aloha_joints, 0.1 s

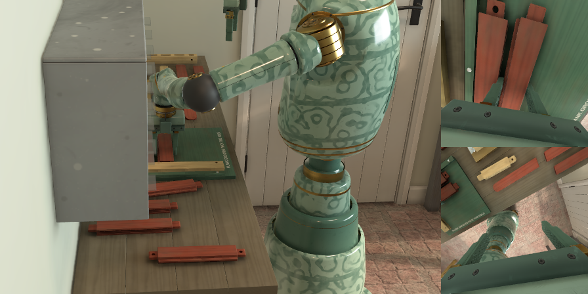R joints 102 63 -78 135 -120 124 -149, 333 -242 285, 0 0 -100, 0 -100 0, 110. L joints 75 29 -94 91 97 -89 16, 470 126 21, 0 -1 -100, -96 -26 0, 45. Torso joints 344. Base. Camera 101 1762 867, 11 -89 -44, -99 -14 4
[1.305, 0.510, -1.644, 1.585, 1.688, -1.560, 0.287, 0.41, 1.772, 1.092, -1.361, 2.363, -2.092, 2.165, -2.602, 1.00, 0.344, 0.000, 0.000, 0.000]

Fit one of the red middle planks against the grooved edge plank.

[1.301, 0.522, -1.646, 1.583, 1.678, -1.557, 0.273, 0.31, 1.773, 1.089, -1.361, 2.360, -2.092, 2.167, -2.603, 1.00, 0.344, 0.000, 0.000, 0.000]
